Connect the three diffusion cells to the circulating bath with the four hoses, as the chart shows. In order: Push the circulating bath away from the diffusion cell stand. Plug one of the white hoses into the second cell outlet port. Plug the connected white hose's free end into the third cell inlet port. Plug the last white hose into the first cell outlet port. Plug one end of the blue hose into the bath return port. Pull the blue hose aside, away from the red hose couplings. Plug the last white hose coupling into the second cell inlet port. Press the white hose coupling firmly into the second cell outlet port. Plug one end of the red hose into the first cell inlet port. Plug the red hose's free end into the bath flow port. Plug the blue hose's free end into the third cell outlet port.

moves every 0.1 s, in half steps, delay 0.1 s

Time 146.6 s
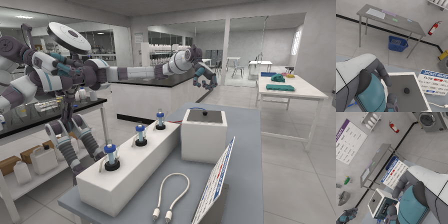C519 R414515432582524552544533416010t524537633i526580635m508554593e277570396 L545549481465569437406474524010t524463633i526420635m508445593e486542618

L519502507515502484500
L515502506513502488500
L512502507510502491500
L509500506507500494500e501484496
L505500504504500495500
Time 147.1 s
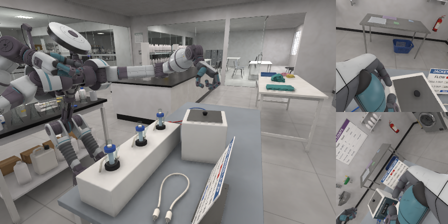C519 R414515432582524552544533416010t524537633i526580635m508554593e277570396 L550550483472580447404482523010t524463633i526420635m508445593e486538615

hold
hold
hold
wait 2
R502502501
R506502500502500501500
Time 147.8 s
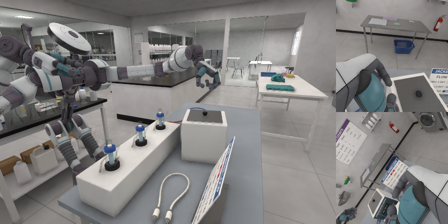C519 R414515432582524552544533416010t524537633i526580635m508554593e278571396 L550550484473581448404483523010t524463633i526420635m508445593e486537616

R509502499502498501500
R514502497504498501500
R519504497504496500500
R524506499504496500500e518504498
R528508500506496502500e521502495
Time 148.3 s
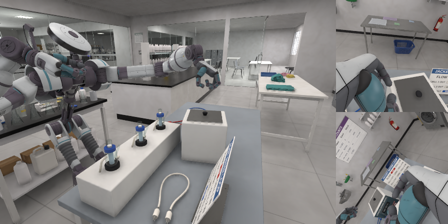C519 R418516432580523555546536419010t524537633i526580635m508554593e282572395 L550550484473581448404483523010t524463633i526420635m508445593e486537616

R530508499506496502500e526502495
R536512501506496502500e533506494
R542510502507494503500e540504492
R545512505507494503500e542502493
R551514507507494503500e542500493
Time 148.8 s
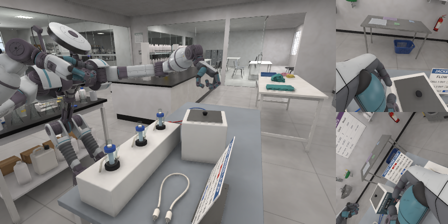C519 R428519433577521560548542423010t524537633i526580635m508554593e291572394 L550550484473581448404483523010t524463633i526420635m508445593e486537616

R554516510507492505500e548498493
R559516515507492505500e557496492
R562518518504492506500e557492492
R567520522504490506500e559488493
R570520525503490508500e559482493
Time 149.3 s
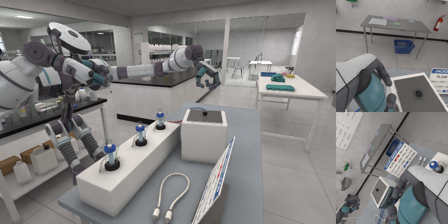C519 R442523436572522566552548429010t524537633i526580635m508554593e302572392 L550550484473581448404483523010t524463633i526420635m508445593e486537616

R572522530503490508500e567480494
R573522533501492509500e569476495
R574526536498492510500e568470497
R575526538496492509500e567464499
R574530540496492509500e566460500
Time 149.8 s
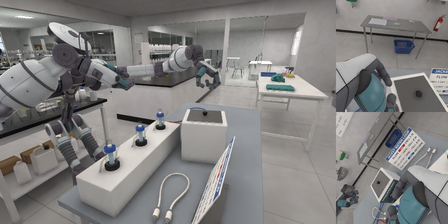C519 R461530445563526573554553434010t524537633i526580635m508554593e319566391 L550550484473581448404483523010t524463633i526420635m508445593e486537616

R574532540496492511500e568456503 L500502500
R573532539493494512500e567448505
R571534539489494513500e566444507
R567536537487496512500e564442508
R565536532487496512500e560438511
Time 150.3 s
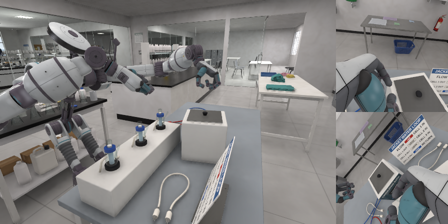C519 R481540456554538575553554434009t524537633i526580635m508554593e341551392 L550550484473581448404483523010t524463633i526420635m508445593e486537616

R561536526484498513500e557434514
R557534520482498512500e554430517
R553534512482500512500e548426519
R550532505481502510500e546428520 Le501502498
R546530499479502509500e542428523 Le501506498
